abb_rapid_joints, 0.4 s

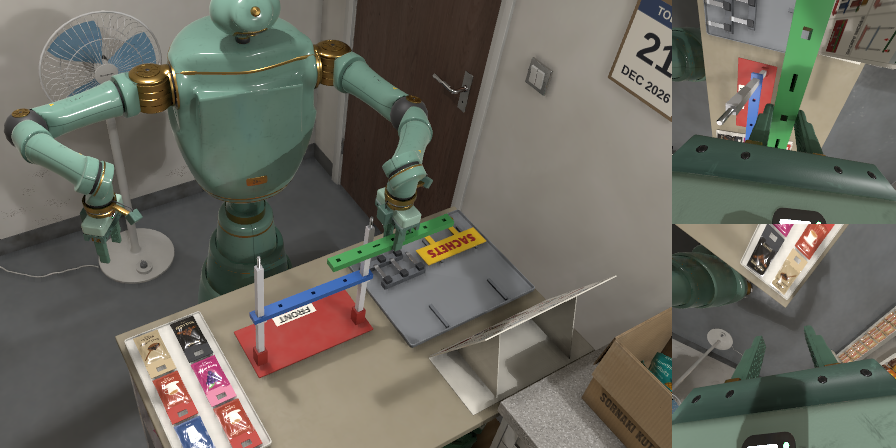R joints 94 76 -83 108 -129 121 -69, 399 -411 352, 1 0 -100, 87 -49 0, 55. L joints 95 22 -77 56 130 -129 -1, 589 201 386, 1 0 -100, 99 16 1, 30. Torso joints 453. Base. Camera 1577 -382 1543, -65 29 -70, 34 94 7
T_ROB_R: MoveAbsJ [93.7,76.1,-82.6,108.1,-128.5,120.5,-69.4], vmax, fine, tool0;
T_ROB_R: g_MoveTo 55.0;
T_ROB_L: MoveAbsJ [95.3,22.1,-77.3,56.3,130.0,-128.5,-0.9], vmax, fine, tool0;
T_ROB_L: g_MoveTo 29.7;
Set_torso [453.2];
Set_base [0.0,0.0,0.0];

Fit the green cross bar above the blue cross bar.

T_ROB_L: MoveAbsJ [103.1,15.3,-80.7,56.4,140.8,-133.5,10.6], vmax, fine, tool0;
T_ROB_L: g_MoveTo 0.0;
Set_base [0.0,-0.1,0.0];
